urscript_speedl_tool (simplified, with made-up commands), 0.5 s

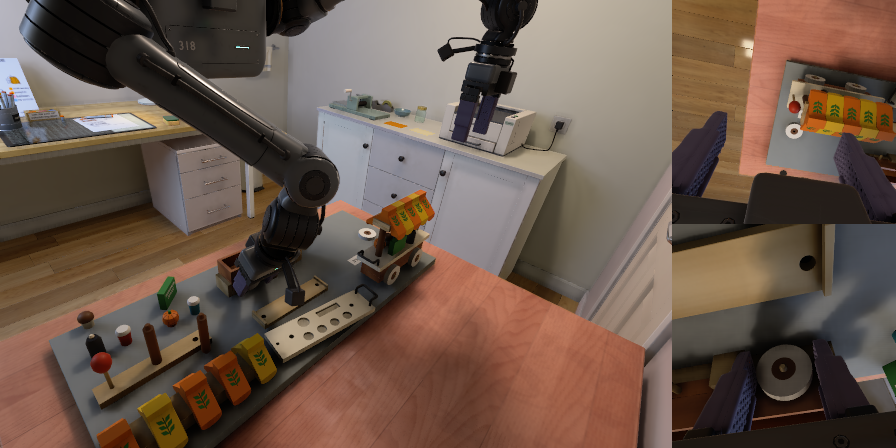R -118 436 498, -36 86 35, -70 0 -72, 49. L 286 155 672, 0 100 0, -67 0 -74, 94. Base. Camera 486, 5 51 86, 100 -9 0

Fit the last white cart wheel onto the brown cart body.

right: speedl(in_tool([-0.055, -0.036, -0.091, 0.02, 0.13, -0.08]), a=5)
right: rq_move(97)
left: speedl(in_tool([0.000, 0.000, 0.000, 0.00, 0.00, 0.00]), a=5)
left: rq_move(0)
set_base([0.000, 0.000, 0.000])
